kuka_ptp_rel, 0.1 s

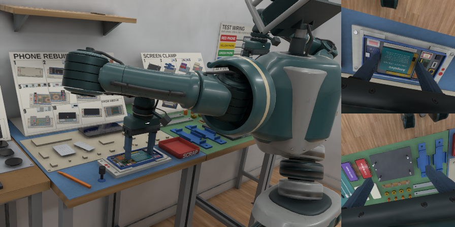R joints 126 68 -91 124 -60 109 -119, 312 -272 271, 0 0 -100, 0 100 0, 110. L joints 102 60 -116 129 -95 75 -112, 343 231 31, 0 1 -100, 0 100 1, 76. Torso joints 362. Base. Camera -346 793 460, 68 -67 -31, -67 -73 11

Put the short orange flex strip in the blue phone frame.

L: PTP_REL {A1 0.05, A2 -0.45, A3 0.33, A4 -0.65, A5 0.50, A6 0.14, A7 0.22}
L: GRIP(36.3)
